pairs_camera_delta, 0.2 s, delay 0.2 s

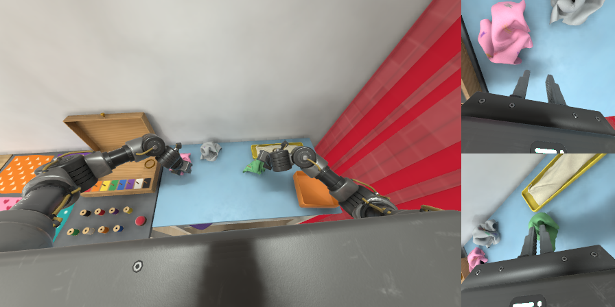R 173 28 785, -7 1 100, 91 40 6, 8. L -236 88 810, 7 35 93, 96 23 -16, 33. Base. Head -5 57. Camera 838, 0 -54 -84

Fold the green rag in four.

R: position x=+0 y=-1 z=-1 rotation rx=+0.0 ry=+0.2 rz=+0.4 grip=-1 | L: position x=+0 y=+0 z=+0 | base forward=+0 left=+0 turn_left=+0.0 | head pan=+0.1 tilt=+0.0
